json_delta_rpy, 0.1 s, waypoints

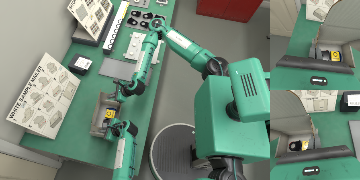R 605 -160 144, 75 2 -67, 4 -100 1, 2. L 616 44 144, 74 -9 -67, -14 -99 -2, 2. Base. Camera 426 306 1143, 3 -47 -88, -99 -11 2

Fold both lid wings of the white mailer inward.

{"right": {"position": {"x": -0.8, "y": 6.3, "z": -2.3}, "rotation": {"roll": 1.3, "pitch": -0.9, "yaw": -5.1}, "grip": 0.00}, "left": {"position": {"x": -1.8, "y": -6.2, "z": -2.0}, "rotation": {"roll": -1.2, "pitch": -1.0, "yaw": 5.0}, "grip": 0.00}, "base": {"forward": 0.4, "left": 0.3, "turn_left": 0.0}}
